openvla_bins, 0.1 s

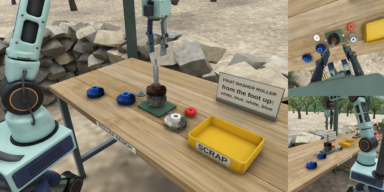R 52 -189 843, 5 88 48, 69 31 -65, 54. Base. Camera 523, -5 -88 -48

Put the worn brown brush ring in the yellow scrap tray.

129 142 137 128 128 128 100 128 128 128
